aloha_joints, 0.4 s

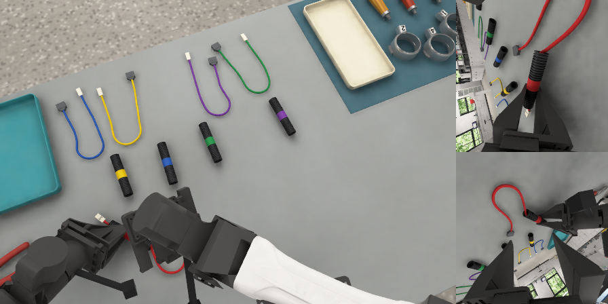R joints 51 -18 132 27 89 38, 233 -39 99, 39 50 -78, -31 86 40, 75. L joints 45 -9 161 -21 95 93, 278 41 20, 60 -47 -65, -49 42 -76, 20. Camera 154 -147 760, 32 -8 -94, -22 -98 1
[0.788, -0.164, 2.805, -0.364, 1.662, 1.622, 0.27, 0.892, -0.320, 2.310, 0.471, 1.559, 0.670, 1.00]

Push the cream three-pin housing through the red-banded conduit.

[0.787, -0.164, 2.805, -0.364, 1.662, 1.622, 0.21, 0.836, -0.305, 2.103, 0.791, 1.575, 0.652, 1.00]
